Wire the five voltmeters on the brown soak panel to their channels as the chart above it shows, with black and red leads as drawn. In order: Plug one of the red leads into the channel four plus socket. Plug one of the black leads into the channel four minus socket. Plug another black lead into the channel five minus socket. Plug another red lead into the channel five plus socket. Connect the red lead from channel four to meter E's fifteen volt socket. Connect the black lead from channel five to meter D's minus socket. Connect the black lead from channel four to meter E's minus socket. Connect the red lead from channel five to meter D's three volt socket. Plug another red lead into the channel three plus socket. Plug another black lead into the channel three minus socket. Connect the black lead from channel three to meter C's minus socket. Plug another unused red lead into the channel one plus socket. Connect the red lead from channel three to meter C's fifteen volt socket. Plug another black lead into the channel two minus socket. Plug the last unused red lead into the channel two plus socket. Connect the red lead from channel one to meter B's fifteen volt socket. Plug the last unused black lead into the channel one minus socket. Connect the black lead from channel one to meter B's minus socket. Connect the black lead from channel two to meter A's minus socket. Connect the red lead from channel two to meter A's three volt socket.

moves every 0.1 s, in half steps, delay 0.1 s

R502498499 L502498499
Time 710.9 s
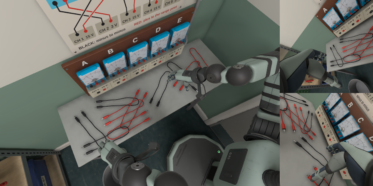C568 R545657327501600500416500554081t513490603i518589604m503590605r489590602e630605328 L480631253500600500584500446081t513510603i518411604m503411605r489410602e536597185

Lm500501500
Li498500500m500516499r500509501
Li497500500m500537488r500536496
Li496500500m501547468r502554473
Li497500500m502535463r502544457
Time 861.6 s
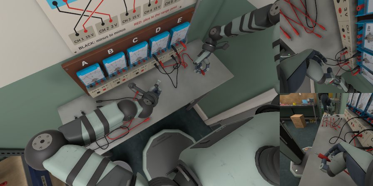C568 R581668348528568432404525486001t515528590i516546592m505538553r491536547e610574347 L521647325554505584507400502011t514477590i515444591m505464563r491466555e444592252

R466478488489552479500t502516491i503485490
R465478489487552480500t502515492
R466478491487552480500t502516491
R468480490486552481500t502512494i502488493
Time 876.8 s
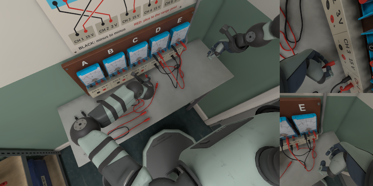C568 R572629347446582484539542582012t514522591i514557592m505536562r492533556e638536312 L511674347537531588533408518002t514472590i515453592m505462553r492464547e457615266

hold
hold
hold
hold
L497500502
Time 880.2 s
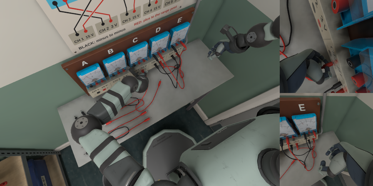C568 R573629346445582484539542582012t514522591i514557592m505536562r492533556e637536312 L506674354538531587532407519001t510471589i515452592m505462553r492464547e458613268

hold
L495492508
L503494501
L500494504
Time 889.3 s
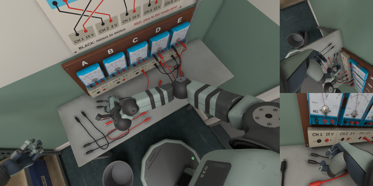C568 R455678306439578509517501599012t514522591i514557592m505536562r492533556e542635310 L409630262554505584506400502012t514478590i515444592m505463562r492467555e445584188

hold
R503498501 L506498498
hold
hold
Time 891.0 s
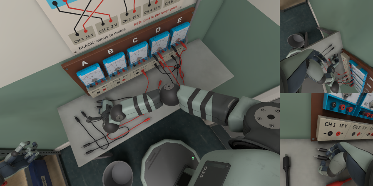C568 R446690307443581513520499598012t514522591i514557592m505536562r492533556e531630303 L407630261554505584506400502012t514478590i515444592m505463562r492467555e446584190

hold
Rr500501500
R503504501
Rr500501500
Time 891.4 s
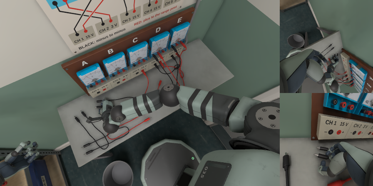C568 R446690307443581513520499598012t514522590i514557592m505536562r491534555e530630302 L407629261554505584506400502012t514478590i515444592m505463562r492467555e446584190

hold
hold
hold
R502502503t500502500i500498500
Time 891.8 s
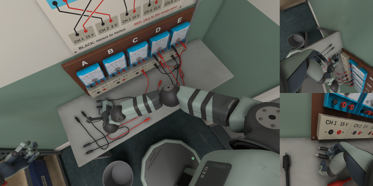C568 R446690307443581513520499598012t514522590i514557592m505536562r491534555e530630302 L407629261554505584506400502012t514478590i515444592m505463562r492467555e446584190

R500502504t500505500i500495500
Rr500500501
Ri500495500
Ri501495500
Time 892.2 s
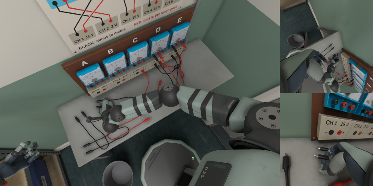C568 R445690308443581513520499598006t514526590i515552592m505536562r492534555e530630302 L407629261554505584506400502012t514478590i515444592m505463562r492467555e446584190

Rt500501500i501495500
Rt500498500i500498499
Rt501502499i501496498m500500499r500500499
Rt501505497i501493496m500500497r500500498
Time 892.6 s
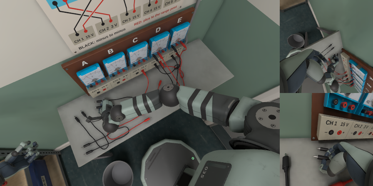C568 R445690308443581513520499598005t514526591i515550592m505536562r492534555e530630302 L407629261554505584506400502012t514478590i515444592m505463562r492467555e446584190

Rt501507497i501492496r500500498
Rm500500497r500500498
Rm500500497r500500498
Rr500500498
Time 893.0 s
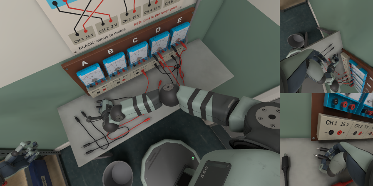C568 R445690308443581513520499598003t515527590i515547591m505536559r491534552e530630302 L407629261554505584506400502012t514478590i515444592m505463562r492467555e446584190

Rm500500497r500500498
hold
R506498498t501509496i502492496m500500498r500501498 L508500502
R514486496499502503500t501514493i502487493m500501498 L519502507
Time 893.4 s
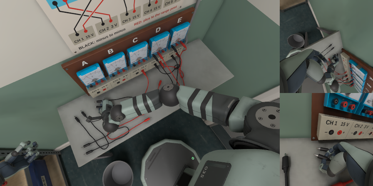C568 R445690308443581513520499598002t515527590i515547591m505537555r491534550e530630302 L407629261554505584506400502012t514478590i515444592m505463562r492467555e446584190

R528472496498502508500t502515492i503486492r500501498 L533506515
R549462507496504519500t501511495i501491495m500501498r500501498 L552510526
R570462517491506531500t500509495i500493496 L570512536
R584466525485508540500t501511494i502491495r500501499 L583514542
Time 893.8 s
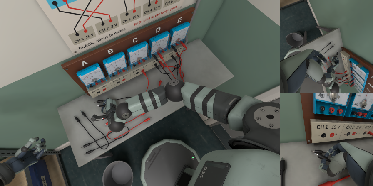C568 R452685308436576512522503597002t515527591i516546591m505538553r491536547e536632308 L414632265554505584506400502012t514478590i515444592m505463562r492467555e445585185

R592472530478510544500t501513493i502489494 L584516544
R591478532470512543500t502515492i503488492 L583516545499500503500
R588482534464514537500t502516491i503486491 L583518545
R581484534461516532500t501515492i502487492 L583518545
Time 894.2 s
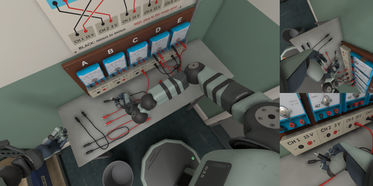C568 R470679314417555507526528593002t515527590i516546591m505538553r491536547e556627325 L431635274554506584507400502012t514478590i515444592m505463562r492467555e445592177

R575486536459518526500t501510495i502491495 L583518545
R567490536457520522500t500508496i501493496 L584516544e503532517
R563492536457520518500 L583518542e502532525
R557492535457522515500 L582518543e505528527
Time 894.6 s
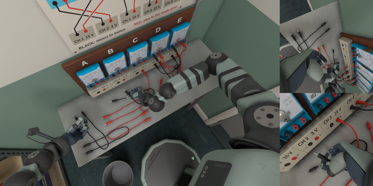C568 R485676322409540505530559575002t515527591i516546591m505538553r491536547e577622332 L449639284554505584507400502012t514478590i515444592m505463562r492467555e445599178

R555494534456522513500 L580518544
R548496536456524513500 L582518543
R546496539454524513500e553474502 L582518543
R540498545455524512500 L582518543
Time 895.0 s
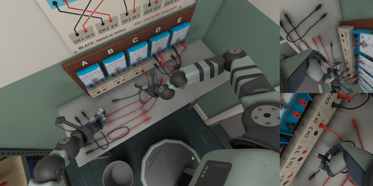C568 R495675330406533509533582547002t515527591i516546591m505538553r491536547e592618333 L466643294554505584507400502012t514478590i515444592m505463562r492467555e446604185

R532498551457524511500 L579518543
R515500547471516506500t501510495i502492496 L564514533
R501500539485508502500t501512494i502490495 L547510522
R497500521t501514493i502489493 L525504510
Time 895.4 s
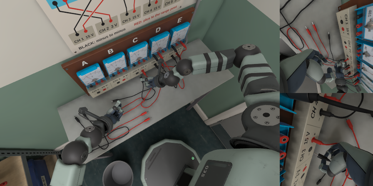C568 R501675340406530514533593519002t515527591i517546591m505538553r491536547e600613334 L481647302554505584507400502012t514478590i515444592m505463562r492467555e448608194

Rt501516492i501487492
R499498498t502517491i503486491
Rt501513494i502489494
Rt501509496i502492496
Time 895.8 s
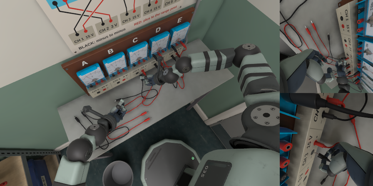C568 R500675342406530515533593518002t515528591i516546591m505538553r491536547e599612334 L483647303554505584507400502012t514478590i515444592m505463562r492467555e449608196

hold
R498498497t501510495i501491495 L498498497
Rt501512494i499489494 L495498496
R498498497t502514493i498489493
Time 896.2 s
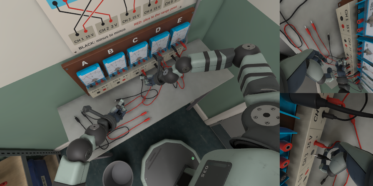C568 R500675342406530515533593518002t514528591i521545591m505538553r491536547e599612334 L482647303554505584507400502012t514478590i515444592m505463562r492467555e449608196

Rt502516491i497488492
Rt502514492
Rt502510496i501492496
R501500497497500499500
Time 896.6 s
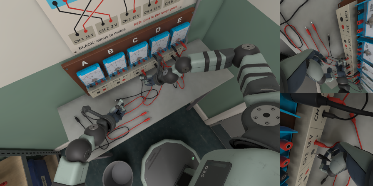C568 R500675342406530515533593518002t514528591i517546592m505538553r491536547e599613334 L482647303554505584507400502012t514478590i515444592m505463562r492467555e448608196

R495504496487504491500
R491508496479508485500t502510495i500491495
R488508496474512481500t502511494i500490494
R491508496474512481500t501510495i500491495
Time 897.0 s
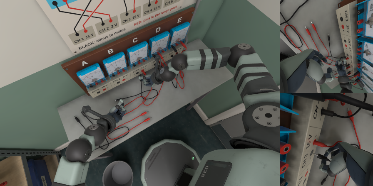C568 R499677342409538515540592507002t514528591i517546592m505538553r491536547e595613335 L482647303554505584507400502012t514478590i515444592m505463562r492467555e448608196

R495504496480508484500t501511494i501490494
R498502497489504490500t501510495i501491495
R500500496495502496500
hold
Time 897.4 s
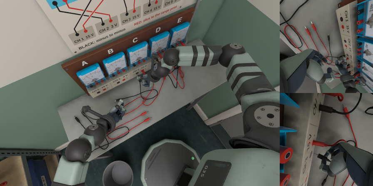C568 R497678342414548514548587494002t514528591i516546592m505538553r491536547e587613336 L482647303554505584507400502012t514478590i515444592m505463562r492467555e448608196

hold
hold
R497492499503498498500
R497488502506494498500
R498490504e493508497
